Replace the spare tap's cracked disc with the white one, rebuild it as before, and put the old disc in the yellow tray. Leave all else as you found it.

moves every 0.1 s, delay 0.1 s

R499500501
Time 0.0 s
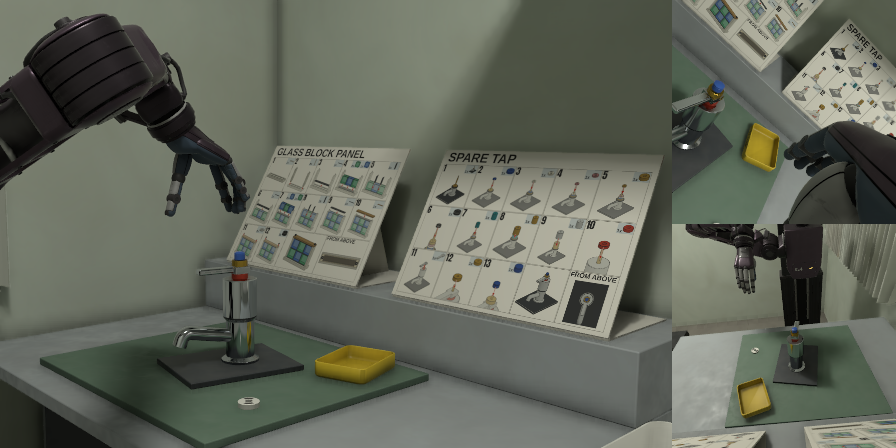C507 R455526521500600500574500567081t513490603i518589604m503590605r489590602l476588586e444486438

hold
Ri501500500r500491501l500498501
Rm501500500r500464495l502480506
Ri502500500m502500500r502446473l505455497
Rr502457456l506449473
Rl503468461
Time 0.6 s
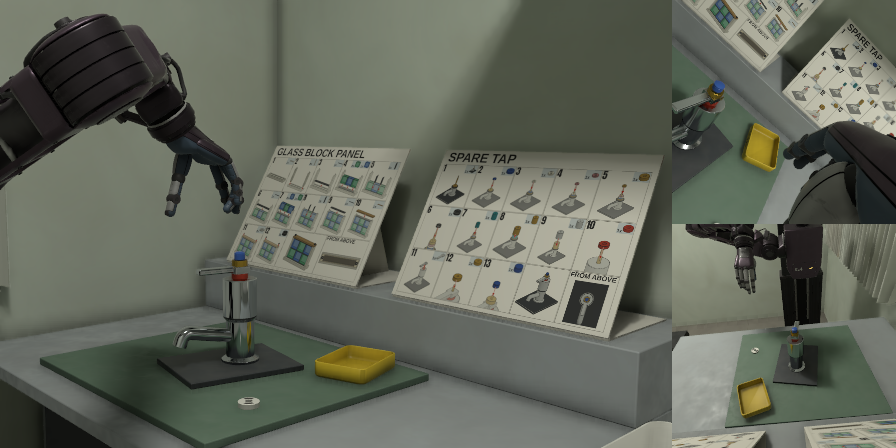C507 R455526521500600500574500567081t513490603i519589604m504590605r489553596l478565591e444486438

Rl502490471
Rl501499488
Rt500501500i500499500m500499500r500500496l501500495
R500498507500502500500t500512501i500485501m500488500
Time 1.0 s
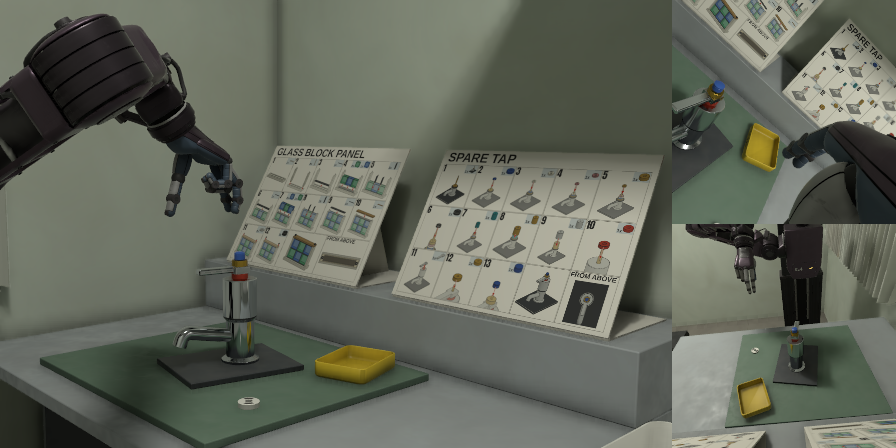C507 R455526521500600500574500567081t513489603i520589604m505590605r491533559l482532554e444486438

R502497517500506500500t500512501e505489520
R503498530499511500500t500514501i500487500m500488500l500500499e507480535
R504501539500516500500t500513500i500489500m500488500e505473548
R505504543500518499500t500513500i500489500m500488500e500469555
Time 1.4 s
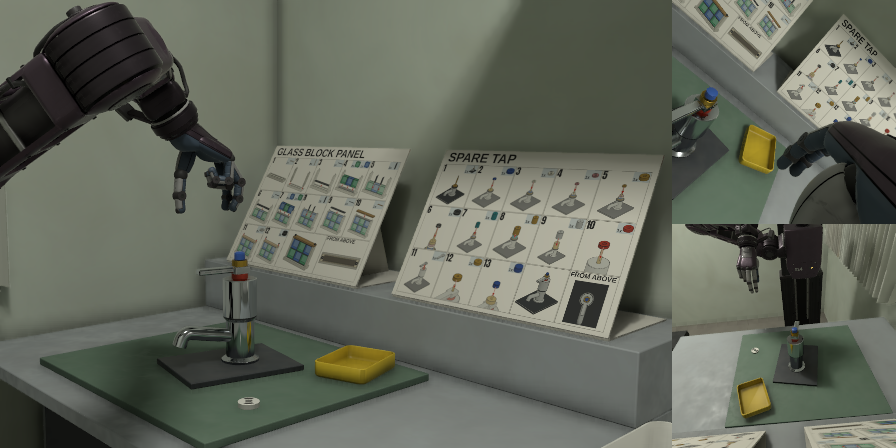C507 R456525527500600500579501561062t513502605i520574605m505578605r491533556l482533551e445481446

R505507543500519499500t500506500i500495500m500489500e497472559
R505508542500519499500t500504500i500496500m500495500e496481559
R505509542501520500500t500503500m500497500e495489559
R505511542501520500500t500506499i500496499m500498499r500501499e493495559
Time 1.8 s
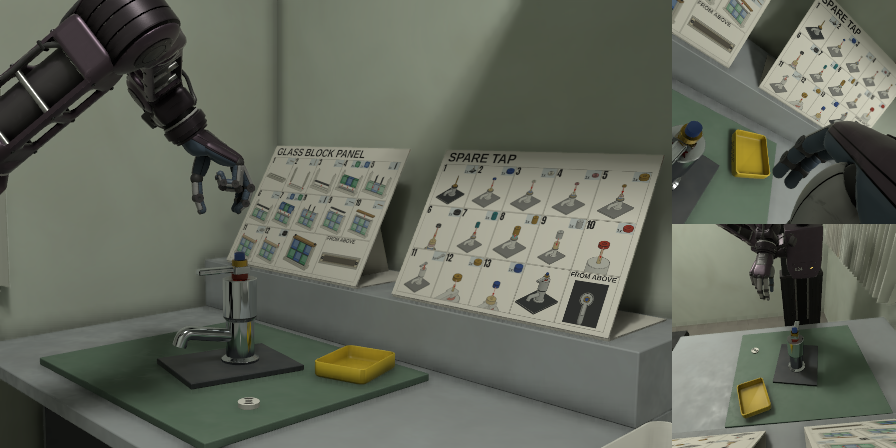C507 R458528545500600499593500537040t513512605i520565605m505565605r491533556l482533550e445469470

R505513541500519500500t501519496i499490498m500490497r500500498l500500498e489497559
R504516540500519499500t500506499i500497499m500496499r500500499l500500499e488503558
R504519538501519499500t500496501i500503501m500502501l500500501e487508555
R503521531501514499500r500500501l500500501e490512544
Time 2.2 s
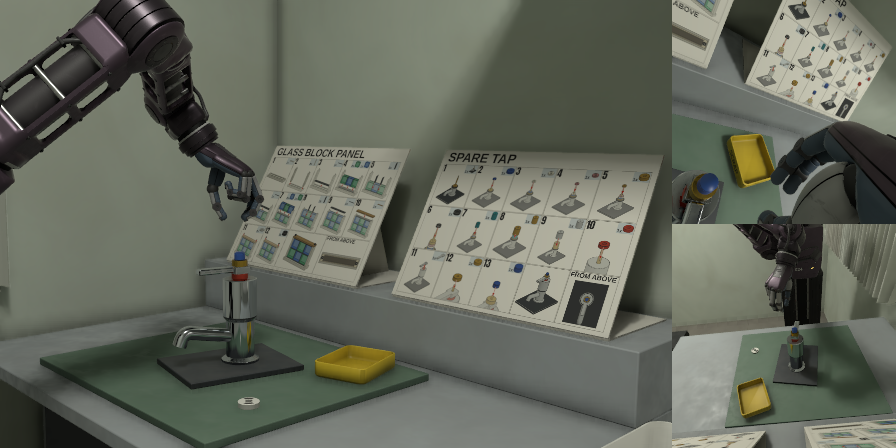C507 R460533562499600499600501510020t513525603i519557604m505558603r491533555l482533549e440468495

R501521520
R500516509
R499507503
hold
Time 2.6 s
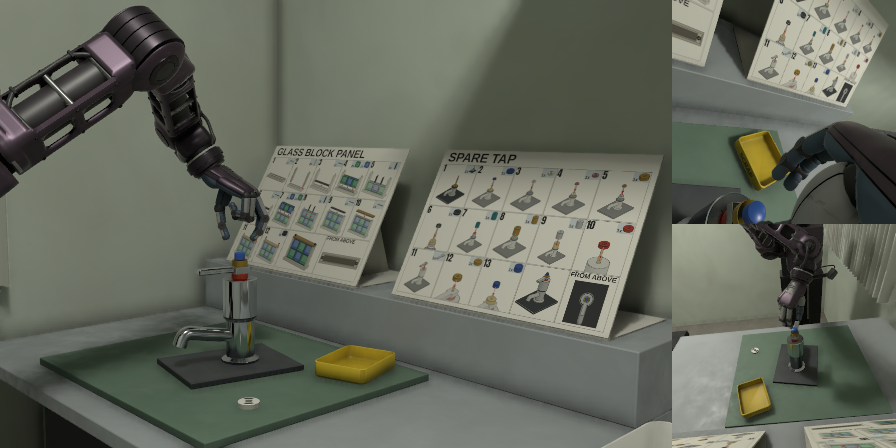C507 R462542572500600500600500497034t513516605i520563605m505563605r492533555l482533550e438473508

hold
hold
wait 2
R498498500
hold
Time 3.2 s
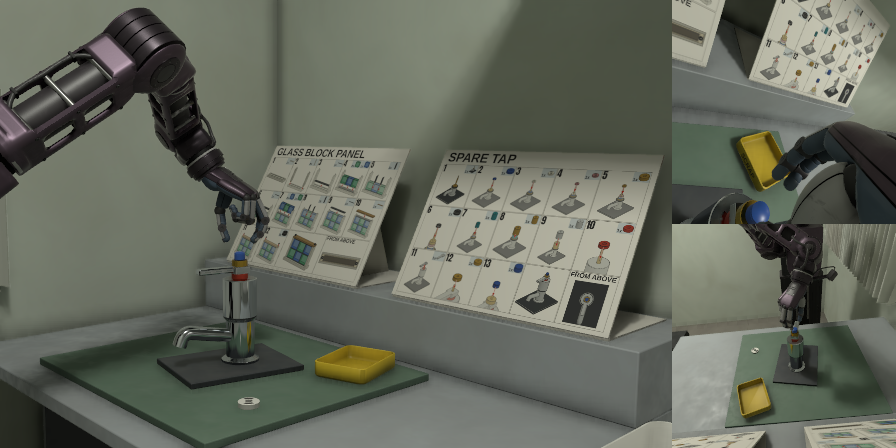C507 R462542572500600500600500497035t513516605i520563605m505563605r492533555l482533550e438474509

hold
hold
R498509498
R497518497
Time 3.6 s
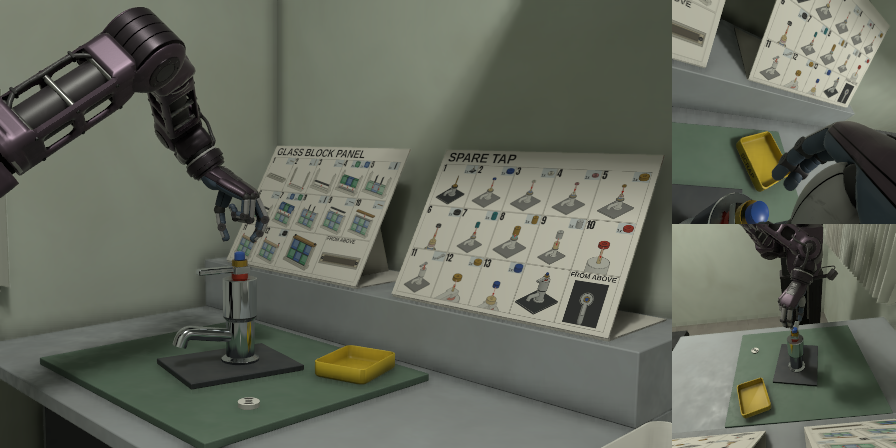C507 R461542572500600500600500497035t513516605i520563605m505563605r492533555l482533550e438473509

R498522498
R499519499t500507500i500495500m500495500
R498513500
R498505500i500494500m500495500
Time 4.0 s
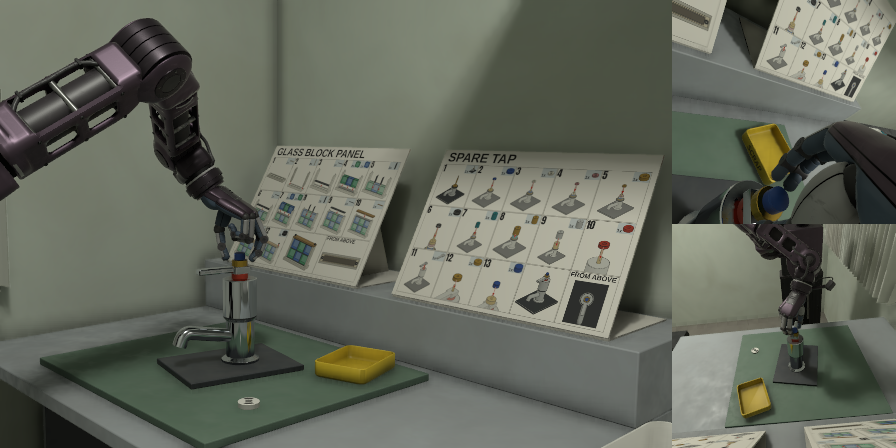C507 R461551571500600500600500498029t513519605i520560606m505561605r492533556l482533550e440477510

Rt500505500i500494500m500495500
R499499500500499500500t500504500i500494500m500495500
Rt500500499i500498500m500499500
R498499500500499500500t501510497i499495498m500496498r500501499l501500499
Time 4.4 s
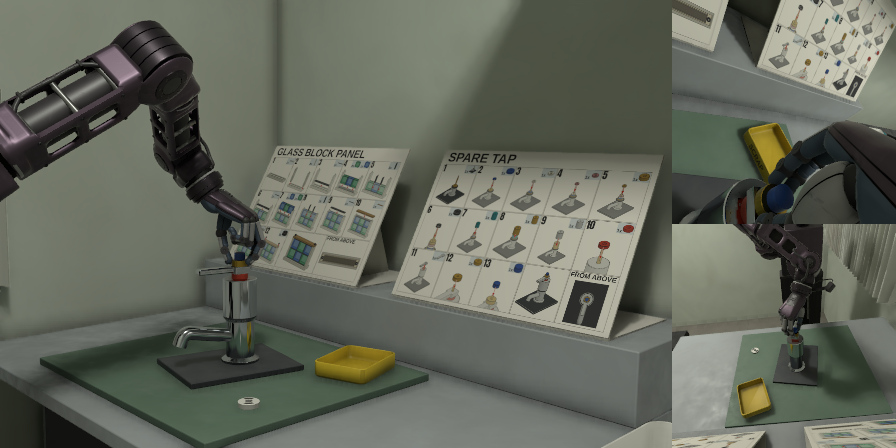C507 R461551571500600500600500498022t513522605i520556606m505556606r492533556l482533550e440477510

Rt502521492i499490496m500492496r500500498l501500498
Rt502527490i498486495m500488495r500500497
R498499500500497500500l501500498
R499499500500478500500r500500498l501500498
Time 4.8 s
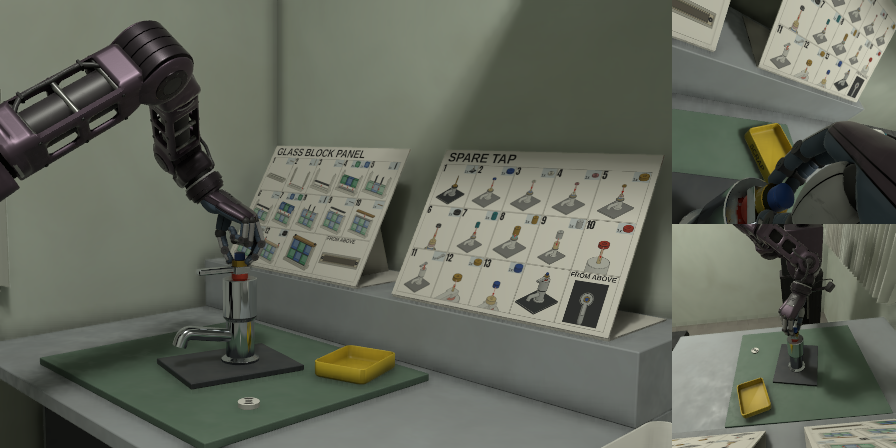C507 R461551571500600500600500499019t513525604i520555605m505555605r492533553l482533548e440477510

R499499500500459500500m499488495r500500498e528513462
R498499499500449500500r500500498l500500498e537527451
R499499499500446500500
R499499499500446500500r500500498l500500498
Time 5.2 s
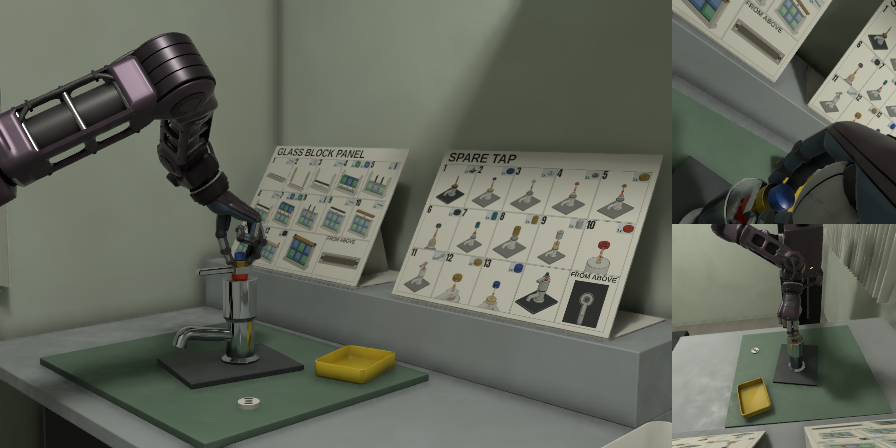C507 R461551571500600499584501554018t512525604i520555605m505555605r492533551l483533546e449482497

R499499500500447500500
R499499500501450500500
R499499500501454501500t503525490r500501498l500501499
R499499501500453500500e513543493
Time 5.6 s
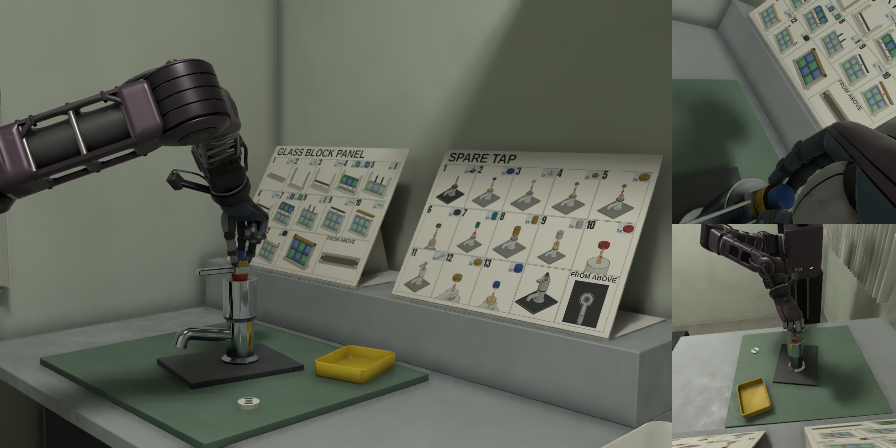C507 R461551571500600499526500597018t513525604i520555605m505555605r492533549l482533545e456491484

R499499500500451500500
R499499500501459500500
R498499500501478500500
hold
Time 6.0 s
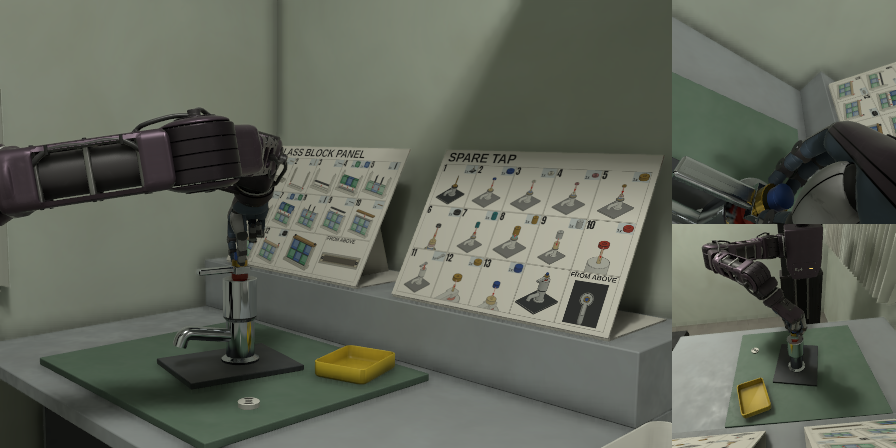C507 R462551571500600500467500594018t513525604i520555605m505555605r492534548l482534544e460506484

hold
hold
Rt501513496i499493498m500494498
R498498500499503500500t501500500i500499500m500499500
R498498500499520500500t500498500i500502500m500502500
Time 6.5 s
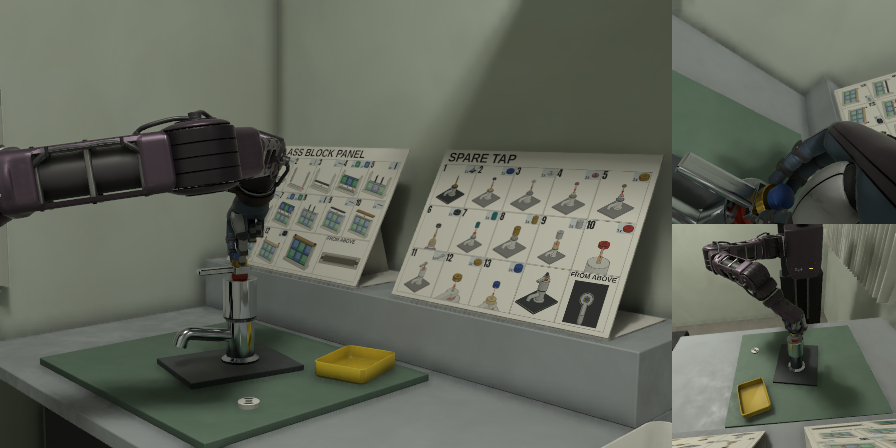C507 R461551571500600500466500594019t513524604i520556605m504555605r492534548l482534544e460507485

R498499500500538500500t500496500i500504500m500504500
R498499500500547499500t500495500i500506500m500506500r500500502l500500501
R497499500500548500500t500495500i500505500r500498502l500500503
R497499502500549500500t500497500i500502500m501501500r500500504l500499502e491474512
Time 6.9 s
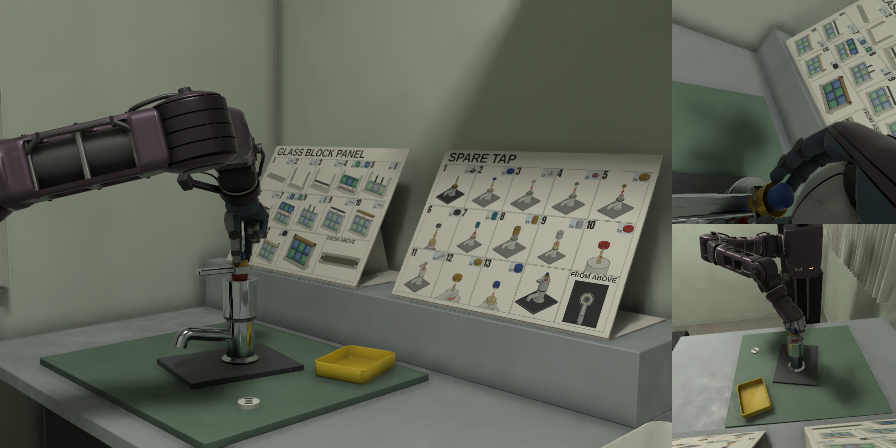C507 R461551571500600499517501598029t513519604i520561606m504561605r492534549l482534544e459500482

R499499501501551500500i500499500r500500503l501498503
R499499501501554499500i500499500
R499499501500555500500r500500502l500500501e485482539
R498500502500555500500l500500501e473470548
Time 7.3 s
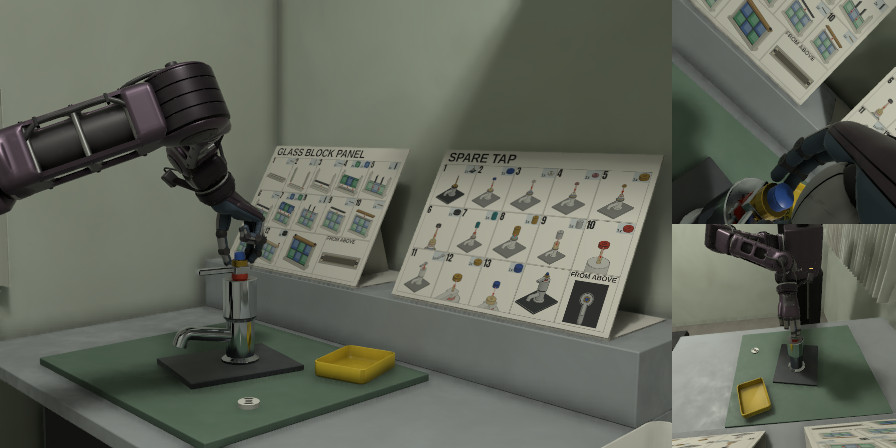C507 R461551571500600500579500561031t513518604i520561605m505561605r492533552l482532548e456491489

R498500501500555499500r500500502l500500501e461464553
R498499500500544499500t500505500i500494500m500495500r500500502l500501502e464472543
R499498500500523499500l500501502
Rt500505500i500494500m500495500
